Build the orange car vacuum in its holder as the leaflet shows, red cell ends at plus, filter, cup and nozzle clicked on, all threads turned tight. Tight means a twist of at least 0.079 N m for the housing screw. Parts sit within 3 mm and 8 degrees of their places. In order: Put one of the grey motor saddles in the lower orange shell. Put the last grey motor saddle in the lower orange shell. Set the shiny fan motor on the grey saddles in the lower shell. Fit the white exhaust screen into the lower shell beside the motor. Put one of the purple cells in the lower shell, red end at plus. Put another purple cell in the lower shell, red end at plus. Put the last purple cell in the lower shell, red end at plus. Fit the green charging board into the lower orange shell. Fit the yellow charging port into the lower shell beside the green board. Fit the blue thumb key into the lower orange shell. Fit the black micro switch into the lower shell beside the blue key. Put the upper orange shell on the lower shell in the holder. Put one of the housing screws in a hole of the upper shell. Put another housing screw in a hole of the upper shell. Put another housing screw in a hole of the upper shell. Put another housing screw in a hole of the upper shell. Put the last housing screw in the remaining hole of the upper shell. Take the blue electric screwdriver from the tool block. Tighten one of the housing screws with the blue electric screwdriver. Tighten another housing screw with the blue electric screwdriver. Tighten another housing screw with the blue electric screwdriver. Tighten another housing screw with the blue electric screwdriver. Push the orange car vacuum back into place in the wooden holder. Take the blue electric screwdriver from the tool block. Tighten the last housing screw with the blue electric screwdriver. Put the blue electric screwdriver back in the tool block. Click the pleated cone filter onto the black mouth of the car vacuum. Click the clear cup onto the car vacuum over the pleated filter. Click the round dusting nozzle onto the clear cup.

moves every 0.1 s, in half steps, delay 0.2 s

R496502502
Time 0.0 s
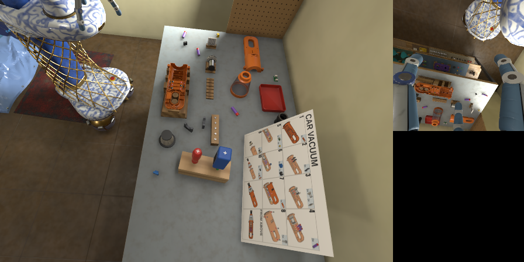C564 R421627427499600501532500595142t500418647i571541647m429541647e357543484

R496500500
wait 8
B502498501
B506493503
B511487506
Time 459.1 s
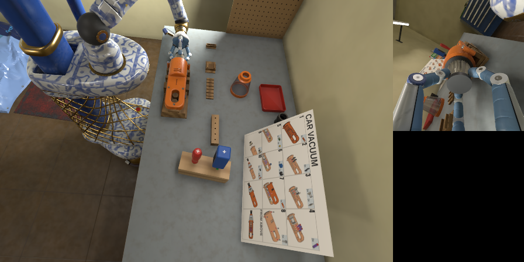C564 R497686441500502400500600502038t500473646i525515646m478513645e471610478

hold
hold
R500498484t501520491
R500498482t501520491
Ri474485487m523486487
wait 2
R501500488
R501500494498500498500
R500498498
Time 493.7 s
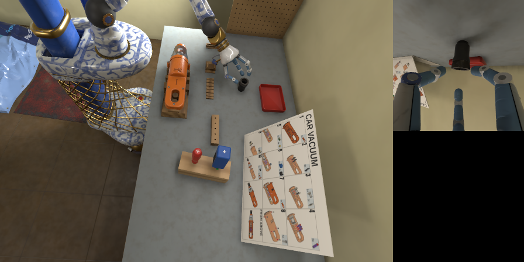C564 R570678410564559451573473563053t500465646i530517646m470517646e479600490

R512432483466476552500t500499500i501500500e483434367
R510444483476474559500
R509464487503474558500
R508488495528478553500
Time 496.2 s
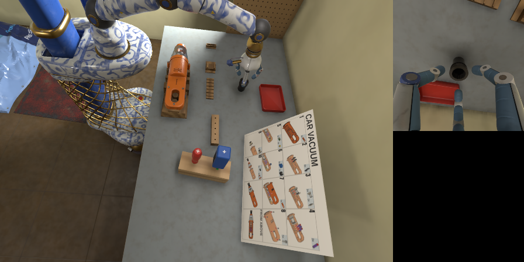C564 R574681409510599502532495595059t500462647i533519647m467519646e489599420

R500512500
R500506500
hold
hold
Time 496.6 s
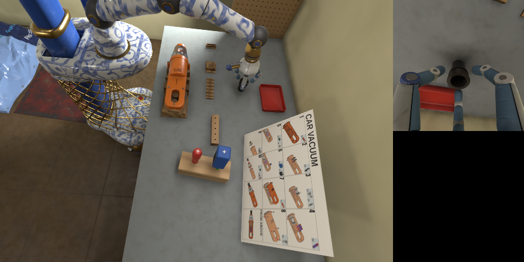C564 R575687409510599502532495595059t500462647i533519647m467519646e491602420

Rt500503500i497498500m502499500
Rt500508500i492496500m507496500
Rt500512500i489494500m510494500
Rt500512500i489494500m510494500
Rt500512500i489493500m510494500
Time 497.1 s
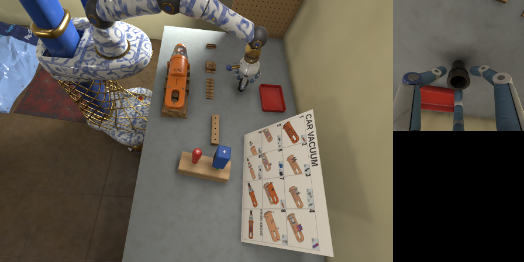C564 R575687409510599502532495595050t500467647i528517647m471517646e491602420

Rt500501500i498498499m503499500
Rt500508496i488492494m511494495
Rt500516492i478486487m520488489
Rt500523488i472483482m526485484
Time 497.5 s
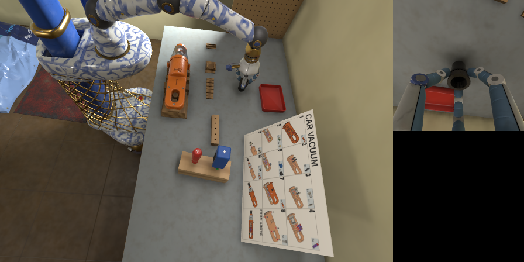C564 R575687409510599502532495595039t500473648i524514648m476514648e491602420

Rt500522489i473484483m525486485
Rt500519491i476485486m522488488
Rt500515494i481488490m517491492
hold
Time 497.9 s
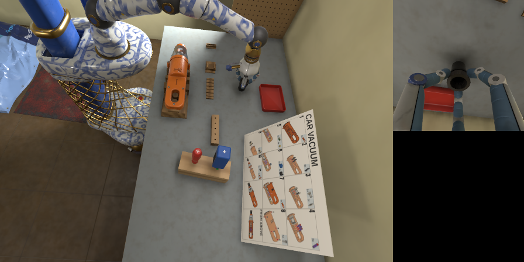C564 R575687409510599502532495595036t500474646i522514646m478512646e491602420

R500494500i482487490
R500488500
R500476500
R500468500
R500470500
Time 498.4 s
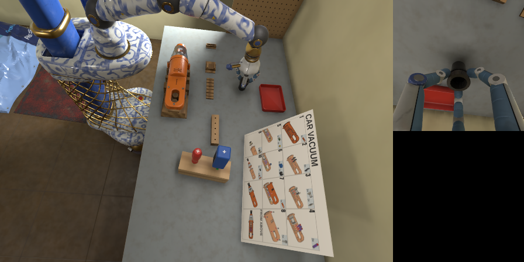C564 R575685409510599502532495595036t500474646i523514647m477513646e491602420

R500478500
R500488500
hold
hold
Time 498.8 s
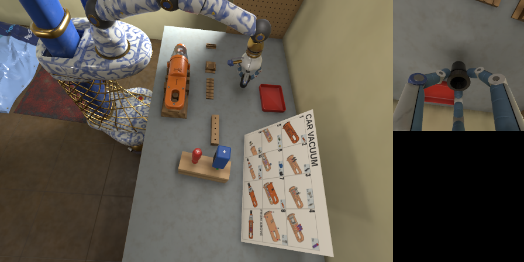C564 R575680409510599502532495595036t500474646i523514647m478513646e490600420

hold
R491486509494500501500
R478474523488498501500
R457470545474496503500t500516493i480486489m518490491
R439476565462494504500t500517493i479485488m520489490
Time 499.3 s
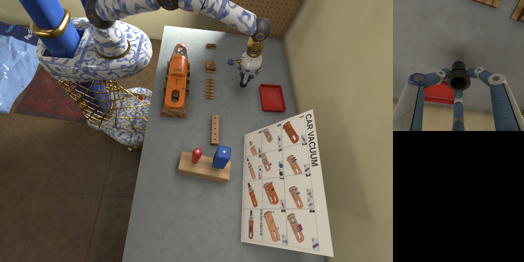C564 R574679410510600500532496595036t500474646i523514647m478513646e489598421

R428480577456492505500t500519491i476484486m522488488
R424486577456492505500t500521490i474482484m524486486
R426492575455494507500
R426496577455494507500
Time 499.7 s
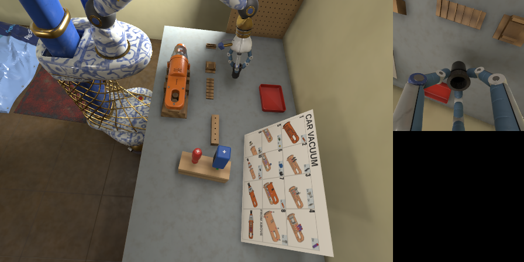C564 R562674421509597476528520594036t500474646i523513647m478513646e481582436

R426500579455494509500m523487487
R424500577453494509500
R426502577453496509500
R426504577455496509500
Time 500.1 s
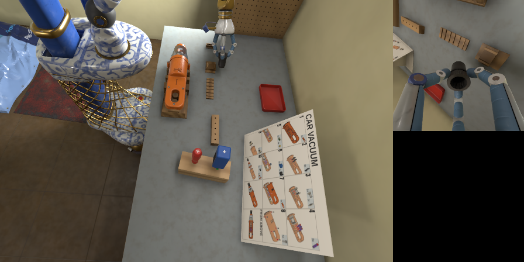C564 R546672437508584447521551583036t500474646i523513647m478513645e473575456

R426504577455496511500
R428506577453498511500
R426512577453498511500
R428518575455498513500
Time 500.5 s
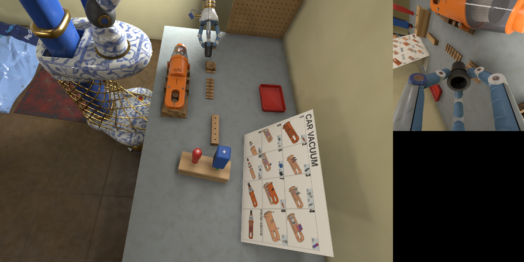C564 R530672452506562422514577563036t500474646i523513647m478513645e471578473

R428528573455500513500
R429540570455500511500
R431552568457500511500
R436556558461500510500
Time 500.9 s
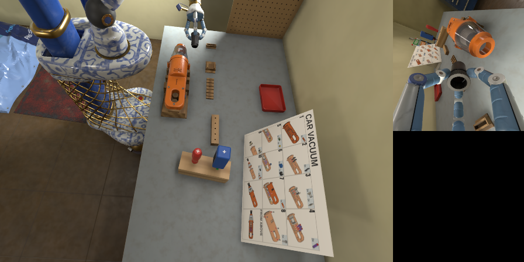C564 R514675468504533406507594534036t500474646i523513647m478513645e471591492

R453542525473502507500m522486488
R473524495486502504500
R488510485494502503500
R495504492
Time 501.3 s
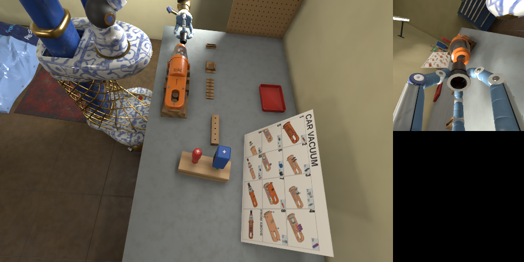C564 R500684478503507400500600507036t500474646i523513647m478513645e469611507

hold
R500500498
hold
hold
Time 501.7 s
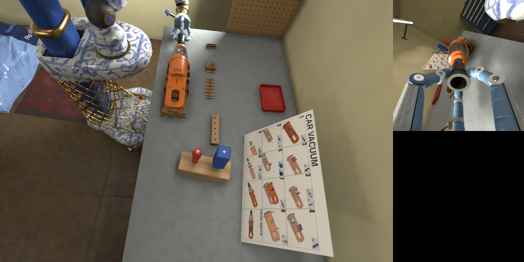C564 R499686476502504400499600504036t500474646i523513647m478513645e470613507

hold
R498498496502494500500
R495498492506488499500
R493498491508488499500
R495496491508488499500
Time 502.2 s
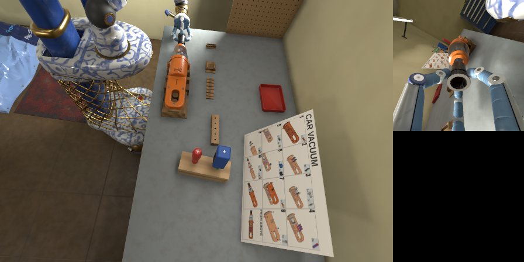C564 R499686476505505400499600505036t500474646i523513647m478513645e469612507

R495496489510484501500
R492494485512482501500
R494496485508488499500
R497498488
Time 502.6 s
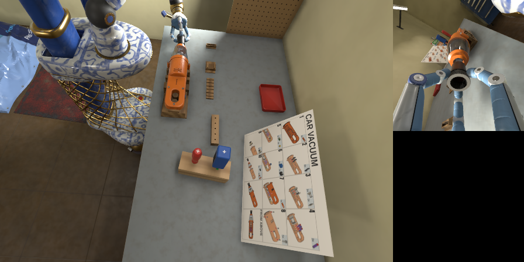C564 R498685473517512402498599512036t500474646i523513647m478513645e466605506

R499500490
R499500490
R497498494
R493496495
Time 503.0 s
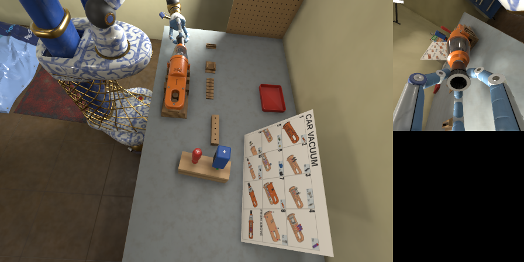C564 R497685471520514403498599514036t500474646i523513646m478513645e465601505

R491494495
R494494497498506500500
R502500500492514501500t501516493i480486489m515490493
R512506499486520502500t501515494i481486490m514490494
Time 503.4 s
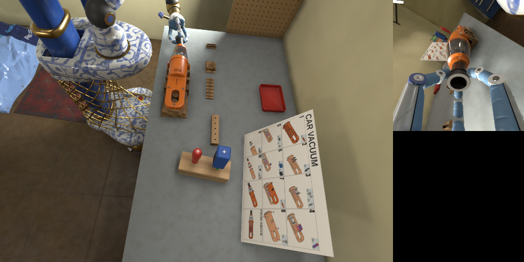C564 R496684470520514403498599514036t500474646i523513646m478512645e464600504

R516508496486522500500t501517493i479485488m517489492
R515508494488518499500t501520492i476483486m520487490
R509506491492510501500t501522490i474482484m523486488
R505502487t501522490
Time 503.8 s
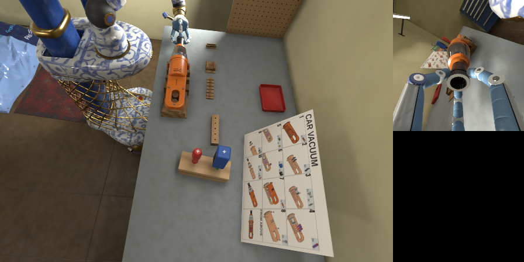C564 R498685470505506400500600506036t500474646i523513646m477512646e469607505

R500500484500500500500t501522490
R500500480t501521490
hold
R500500482t500521491i474484485m525487487
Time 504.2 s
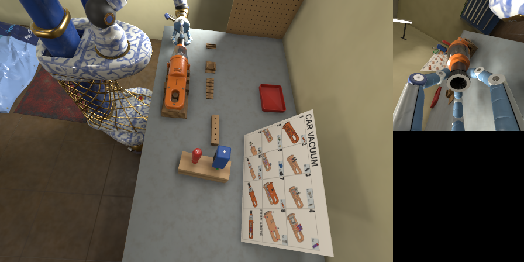C564 R499686469503504400499600504035t500474646i522513646m478512645e471610505

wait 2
R501500488
R501500494
R502500498
R500500504
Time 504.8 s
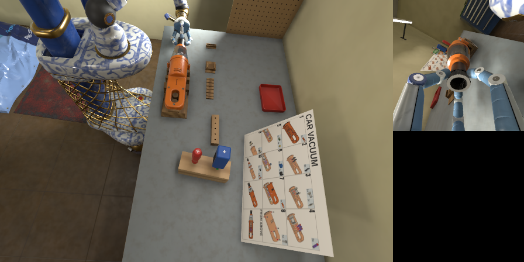C564 R499686469503504400499600504035t500474646i522514646m478512645e471610505

R501498508
R501498512
Rt500515494i480488490m518490491
R499500508t500517493i478487488m520489490
